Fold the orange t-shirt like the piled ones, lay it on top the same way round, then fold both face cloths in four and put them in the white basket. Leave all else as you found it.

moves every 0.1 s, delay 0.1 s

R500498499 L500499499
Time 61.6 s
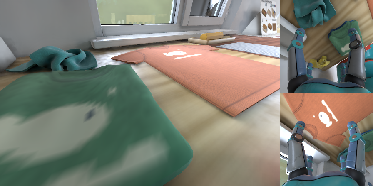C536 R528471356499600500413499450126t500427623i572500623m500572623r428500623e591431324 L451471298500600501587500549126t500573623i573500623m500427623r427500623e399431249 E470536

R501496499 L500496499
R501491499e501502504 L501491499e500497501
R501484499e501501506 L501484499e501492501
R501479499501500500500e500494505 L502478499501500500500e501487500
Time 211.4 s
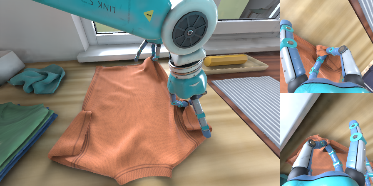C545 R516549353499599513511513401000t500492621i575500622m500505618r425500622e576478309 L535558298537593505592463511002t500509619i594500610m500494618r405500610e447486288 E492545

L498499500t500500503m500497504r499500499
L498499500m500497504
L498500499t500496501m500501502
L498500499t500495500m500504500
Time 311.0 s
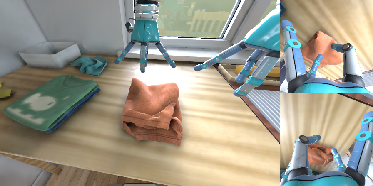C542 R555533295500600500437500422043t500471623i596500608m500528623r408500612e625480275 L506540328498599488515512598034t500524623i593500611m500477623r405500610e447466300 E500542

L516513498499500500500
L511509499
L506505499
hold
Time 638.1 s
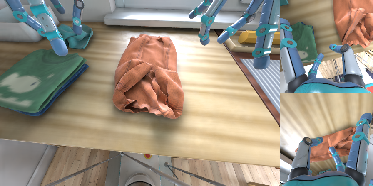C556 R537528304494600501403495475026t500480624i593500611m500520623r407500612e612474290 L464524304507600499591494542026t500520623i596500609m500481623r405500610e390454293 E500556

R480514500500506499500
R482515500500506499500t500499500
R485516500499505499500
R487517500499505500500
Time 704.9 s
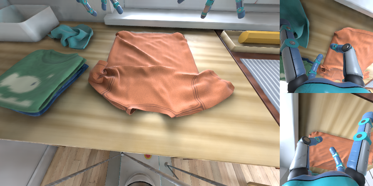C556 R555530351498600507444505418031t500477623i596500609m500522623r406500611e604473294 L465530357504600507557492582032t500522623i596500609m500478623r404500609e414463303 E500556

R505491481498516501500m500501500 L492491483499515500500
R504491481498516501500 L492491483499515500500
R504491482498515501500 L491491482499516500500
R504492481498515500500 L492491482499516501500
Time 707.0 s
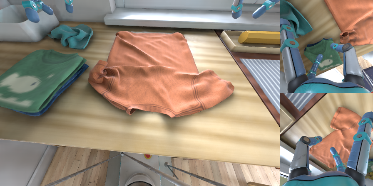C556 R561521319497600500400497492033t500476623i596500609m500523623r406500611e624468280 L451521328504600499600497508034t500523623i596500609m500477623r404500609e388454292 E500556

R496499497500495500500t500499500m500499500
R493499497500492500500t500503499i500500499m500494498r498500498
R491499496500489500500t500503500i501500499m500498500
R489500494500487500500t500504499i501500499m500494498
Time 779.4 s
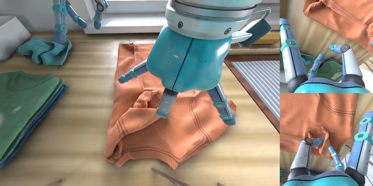C556 R512542275500600497453497412020t500483622i596500609m500516622r404500609e582494296 L470527321503600500597497475022t500518623i596500609m500483622r406500611e401461299 E500556

R491496502500515500500t500500501i502500498m500500502r499500499 L510505506500496501500t500495498i498500501m500506497r499500499
R490496502501516500500t500504498i503500498m500495498r500500501 L510505505500496500500t500503502i501500499m500496503r497500497
R489497502501516500500t500501501m500500501r499500500 L510505504501497500500t500497499i501500499m500504499r499500499
R488498502500515500500t500504499m500495498r500500501 L509506505501496501500t500501502i504500496m500497503r496500497
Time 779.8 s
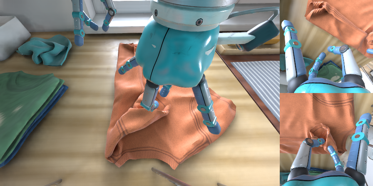C556 R508541276499600497434498425015t500485622i593500611m500514622r404500609e578496295 L475530324502600499598498481012t500514621i592500612m500489620r407500612e406463301 E500556

R487498502500515500500t500500501i502500498m500500501r500500499 L510506505500496501500t500499500i503500497m500501500r497500497
R487498501501515500500t500503499i500500499m500495498r501500500e487497502 L509506504500496501500t500494497i501500499m500509495r499500499
R487497501501515500500t500500501i501500499m500501502r499500499e487491505 L508506503500496500500t500500501i504500497m500499501r498500498
R487497501501515500500t500503498i500500501m500496498r499500500e488494504 L508507504501497500500t500498500i503500497m500504499r501500500
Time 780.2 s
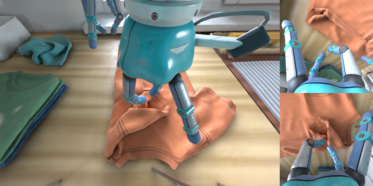C556 R503541277499600498418498442010t500488622i595500609m500511622r405500609e573496296 L479533326501600500599499487009t500512621i592500612m500490620r405500610e411466302 E500556

R488499501500515500500t500501501i501500499m500501502r499500500 L507507504501497501500t500502503i504500496m500496504r498500499
R489499501500516500500t500503499i499500501m500495498r501500501 L507507503500496501500t500499500m500500501r499500499
R490499500500515500500t500500502i500500499m500500502r501500500 L506508502500496500500t500494497i501500499m500507496r502500502
R490500500500515500500t500501500i501500499m500497499 L506509502t500499500i504500496m500501500r499500500
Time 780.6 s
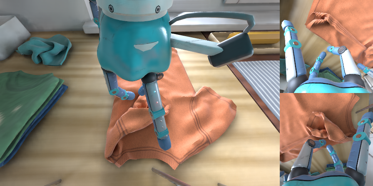C556 R498540278498600499407498463006t500490622i595500610m500510622r404500608e568495296 L482537328500600500600500492009t500512623i592500612m500490622r404500609e416468303 E500556

R490503500500515501500t500507497i499500500m500491495r504500503 L506510502t500496498i503500498m500506497r502500502
R490508500500515501500t500502499i503500498m500498499r499500500 L506511502t500501502i505500496m500497503r498500499
R491512500500515501500t500505497i501500499m500493496r500500501 L506513502t500500501m500500501
R493515500500515501500t500501502i504500496m500501503r498500498 L504515501t500495497i500500499m500507496r501500501
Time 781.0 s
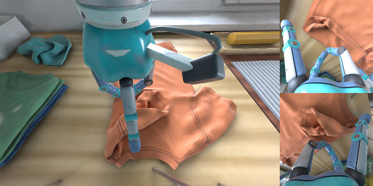C556 R493542278497600499401497485000t500493621i592500612m500505620r406500610e564498295 L485542329500600500600500494000t500508621i594500611m500494620r405500610e419471303 E500556

R495516499500514501500 L503517500t500497501i501500499m500502502r499500499
R497518498500510500500t500502502m500500503 L501518500
R499518499t500501499m500499499r498500498 L500518499t500499502m500500502
R500516500t500509495i502500498m500488493r499500499 L500516499t500497500m500502500
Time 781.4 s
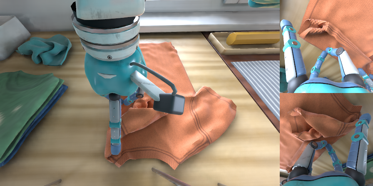C556 R491550279497600500400497505000t500494624i592500612m500506623r407500611e563504292 L486549330500600500600500494000t500507623i594500611m500495623r405500610e422476303 E500556

R500513500t500515491i499500500m500479486r501500501 L500513499t500492496i501500499m500511494r500500499
R500507499t500515491i496500503m500479486r505500504 L500507499t500486491i498500502m500521486r502500502
Rt500513492i495500504m500482488r506500505 Lt500482487i495500504m500526480r505500504
Rt500517488m500476482 Lt500483488i494500505r506500504
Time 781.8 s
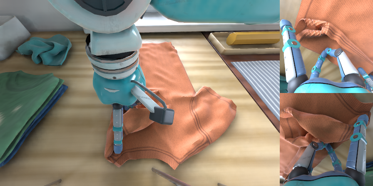C556 R491556279497600500400497505000t500496623i589500615m500504622r409500613e564506290 L486555330500600500600500494000t500504623i594500611m500497623r407500611e423479302 E500556

Ri499500501r504500503 Li494500504r506500504
Li495500504r506500504
Ri499500500m500477482 Li496500503r506500504
Li495500503r506500503
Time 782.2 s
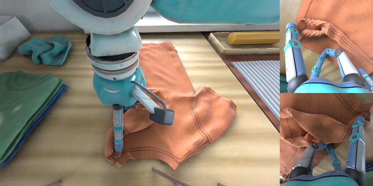C556 R491556279497600500400497505000t500496623i585500617m500503622r415500617e564506290 L486555330500600500600500494000t500504622i587500616m500497623r414500616e423479303 E500556

Ri499500500 Li498500501r505500503
Ri496500502 Lr505500502
Ri494500503 Li498500501r505500502
Ri494500503 Li496500502r504500502
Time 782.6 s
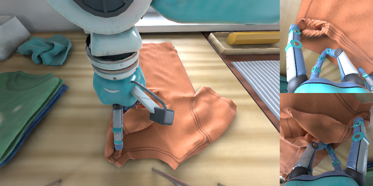C556 R491556279497600500400497505000t500496623i583500618m500503622r415500617e564506290 L486555330500600500600500494000t500504622i583500618m500497623r420500620e423479303 E500556

Ri495500502
R500500499i496500502 L500500499i497500502
Li497500501
R500501499 L500500499r501500500
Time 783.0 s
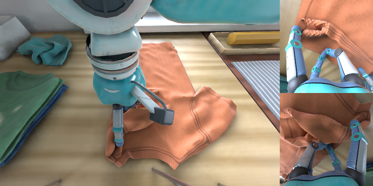C556 R491556279497600500400497505000t500496623i577500621m500503622r415500617e564506290 L486556330500600500600500494000t500504622i580500620m500497623r424500622e423479303 E500556

L500500499
R500501499 L500501499i498500501
hold
R500500500
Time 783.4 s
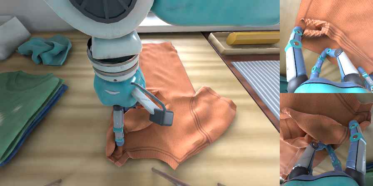C556 R491557279497600500400497505000t500496623i575500622m500503622r415500617e564506290 L486556330500600500600500494000t500504622i577500621m500497623r425500622e423479303 E500556

hold
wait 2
R499500499 L499500499
R497500499 L497500499
R494500499 L494501499
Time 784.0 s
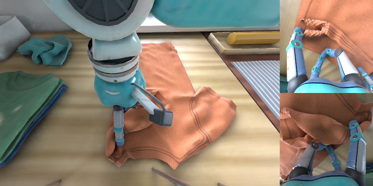C556 R491557279497600500400497505000t500496623i575500622m500503622r415500617e564506290 L486556330500600500600500494000t500504622i576500622m500497623r424500622e423479303 E500556

R492500499 L492501499m500524481
R491500499 L490501499
R490500499 L489501499
R489500499 L488501499
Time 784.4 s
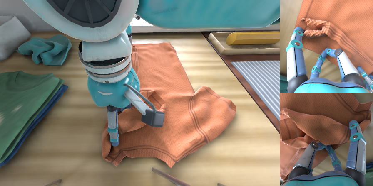C556 R488557279497600500400497505000t500496622i575500622m500503622r415500617e561506290 L483556330500600500600500494000t500504622i576500622m500497622r424500622e420479302 E500556

R489500499 L488501498
R489500499 L488501498
R489500499 L489501499
R489500499 L488501499
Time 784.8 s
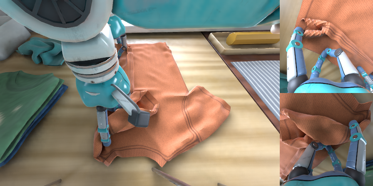C556 R484557278497600500400497505000t500496622i575500622m500503622r415500617e556506289 L479556330500600500600500494000t500504622i576500622m500497622r424500622e416479302 E500556

R489500499 L488501498
R489500499 L489501498
R490500499 L489501499
R492500499 L491501499
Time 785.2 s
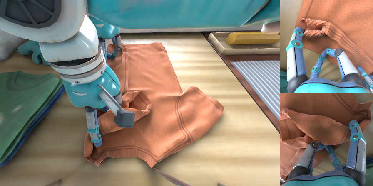C556 R479557278497600500400497505000t500496622i575500622m500503622r415500617e552506289 L474556329501600500600499494000t500504622i576500622m500497622r424500622e412478301 E500556

R494500499 L492501499
R496500499
L497501499
hold
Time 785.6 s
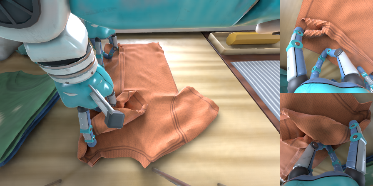C556 R477557278497600500400497505000t500496622i575500622m500503622r415500617e550505288 L472556330501600500600499494000t500504622i576500622m500497622r424500622e410478301 E500556

hold
R500492499 L499495498
R500484500 L499488498t500484489m500524482
R500476501t500512492i506500497m500483488r498500498 L500480499t500489492i505500497m500518487r495500498
